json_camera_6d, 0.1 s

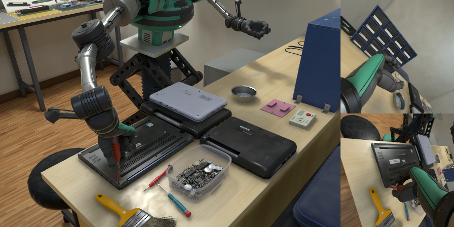R -134 128 764, 11 94 32, 13 -33 93, 9, tips 15 33 124, 24 59 125, 6 57 125, -10 44 56, -22 42 50. L 374 -358 1318, -19 52 -83, -98 -5 20, 42, tips 15 -18 124, 23 -75 126, 6 -75 125, -10 -40 66, -21 -39 60. Base. Camera 584, -2 -86 -51
{"right": {"position": [-0.134, 0.128, 0.764], "rotation": [-0.986, 0.065, 0.156, 0.126, -0.332, 0.935], "gripper": 0.009, "thumb": [0.015, 0.033, 0.124], "index": [0.024, 0.059, 0.125], "middle": [0.006, 0.057, 0.125], "ring": [-0.010, 0.044, 0.056], "little": [-0.022, 0.042, 0.050]}, "left": {"position": [0.374, -0.358, 1.318], "rotation": [-0.058, -0.850, -0.523, -0.979, -0.054, 0.195], "gripper": 0.042, "thumb": [0.015, -0.018, 0.124], "index": [0.023, -0.075, 0.126], "middle": [0.006, -0.075, 0.125], "ring": [-0.010, -0.040, 0.066], "little": [-0.021, -0.039, 0.060]}, "base": [0.000, 0.000, 0.000]}

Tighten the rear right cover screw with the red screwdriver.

{"right": {"position": [-0.134, 0.132, 0.767], "rotation": [-0.985, 0.059, 0.161, 0.132, -0.332, 0.934], "gripper": 0.001, "thumb": [0.016, 0.055, 0.116], "index": [0.022, 0.049, 0.122], "middle": [0.006, 0.050, 0.122], "ring": [-0.010, 0.044, 0.056], "little": [-0.021, 0.042, 0.050]}, "left": {"position": [0.374, -0.357, 1.317], "rotation": [-0.058, -0.850, -0.524, -0.979, -0.054, 0.195], "gripper": 0.042, "thumb": [0.015, -0.018, 0.125], "index": [0.023, -0.075, 0.126], "middle": [0.006, -0.075, 0.125], "ring": [-0.010, -0.041, 0.066], "little": [-0.021, -0.039, 0.060]}, "base": [0.000, 0.000, 0.000]}
